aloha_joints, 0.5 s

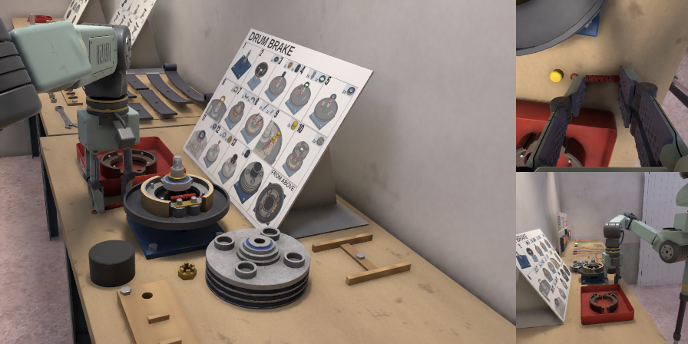R joints 50 110 -78 138 -67 83 148, 509 125 22, 0 0 -100, -86 -50 0, 38. Torso joints 568. Base. Camera 672 -670 410, 9 92 -39, 100 -7 7
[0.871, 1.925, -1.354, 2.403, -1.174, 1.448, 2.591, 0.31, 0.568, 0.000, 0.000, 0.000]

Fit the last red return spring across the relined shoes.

[0.890, 1.920, -1.160, 2.262, -1.045, 1.638, 2.549, 0.29, 0.567, 0.000, 0.000, 0.000]
